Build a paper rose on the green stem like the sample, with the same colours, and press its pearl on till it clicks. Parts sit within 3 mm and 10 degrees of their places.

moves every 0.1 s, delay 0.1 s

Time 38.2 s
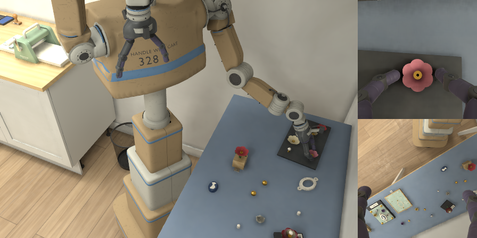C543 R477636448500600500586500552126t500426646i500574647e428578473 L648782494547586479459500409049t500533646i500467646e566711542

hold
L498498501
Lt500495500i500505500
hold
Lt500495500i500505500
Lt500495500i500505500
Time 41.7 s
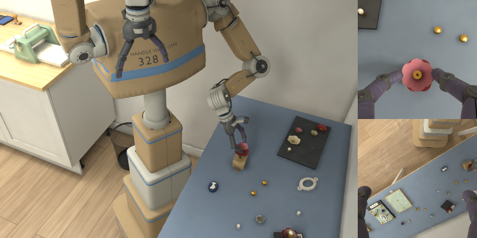C543 R477636447500600500586500552126t500426646i500574647e428578473 L567760484547586479458500409039t500528646i500472646e581702542

hold
hold
L499500501
L499502501
L499502501
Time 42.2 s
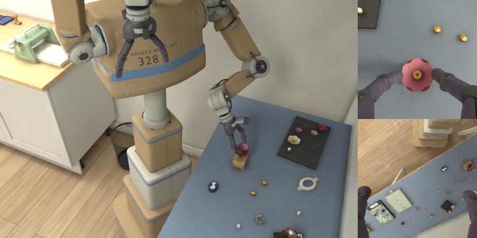C543 R477636447500600500586500552126t500426646i500574647e428578473 L567760484547586479458500409039t500528646i500472646e581702542

L499502501
L499502501
L499502501
L499502501
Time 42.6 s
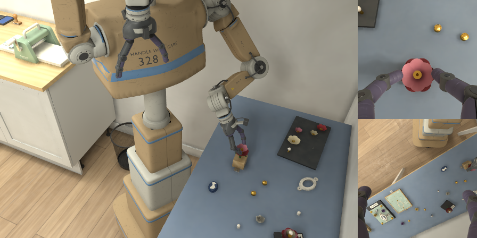C543 R477636447500600500586500552126t500426646i500574647e428578473 L567761484547586479458500409039t500528646i500472646e580703543

L499502501
hold
hold
hold
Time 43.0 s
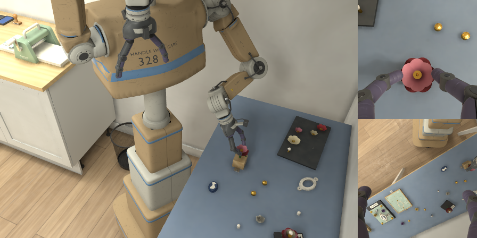C543 R477636447500600500586500552126t500426646i500574647e428578473 L567763484547586479458500409039t500528646i500472646e580703543

L499499501t500499500i500501500
Lt500499500i500501500
Lt500502500i500498500
Lt500504500i500496500
Lt500504500
Lt500503500
hold
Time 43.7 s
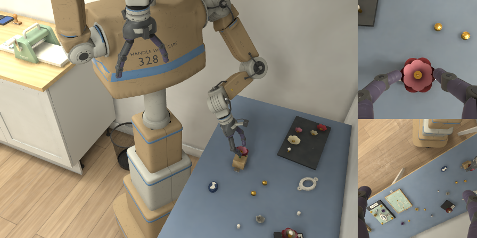C543 R477636447500600500586500552126t500426646i500574647e428578473 L567763484547586479458500409045t500531646i500469646e580704543

hold
hold
hold
L500491501t500498500i500502500
L503485502
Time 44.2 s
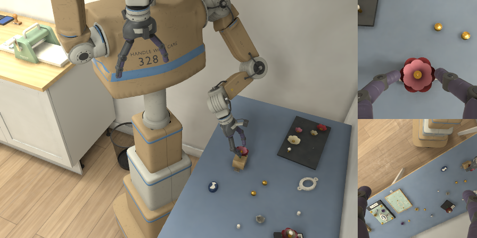C543 R477636447500600500586500552126t500426646i500574647e428578473 L567763484547586479458500409047t500533646i500468646e580704543

L514486507500498500500i500503500
L526491513500496500500t500498500
L536495518500494500500t500499500i500501500
L542497521500493499500
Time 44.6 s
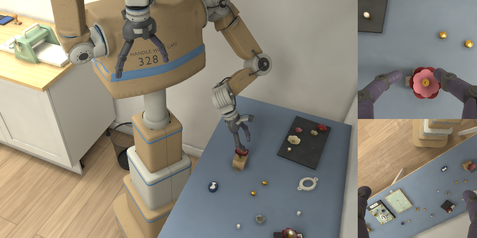C543 R477636447500600500586500552126t500426646i500574647e428578473 L573758487547586480461500408043t500531646i500471646e585700546

L543498521500493499500
L544499521500493500500
L545499521500492500500
L544498521500492499500
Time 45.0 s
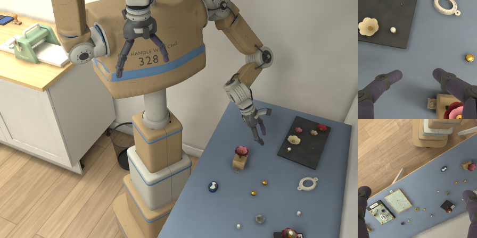C543 R477636448500600500586500552126t500426646i500574647e428578473 L595757497549586486472500404042t500530646i500471646e586703563

L544498520500493498500
L544499520500493498500
L544500520500493499500
L544501521500493499500e464521500
